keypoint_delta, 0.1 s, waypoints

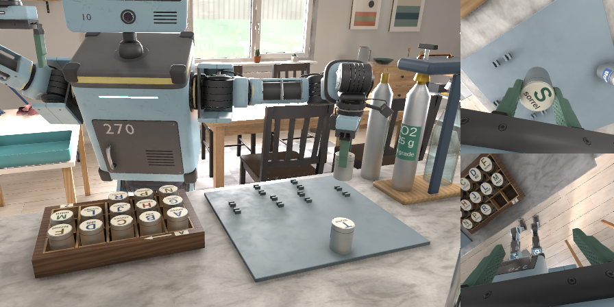R -495 115 896, 0 100 0, -100 0 3, 110. L 299 353 909, 1 100 -1, -40 0 -92, 46. Base. Camera 505, 0 35 94, 100 -1 0

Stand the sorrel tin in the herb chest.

R501500499500500500500501500 L425499488504501507495500494 B500500500
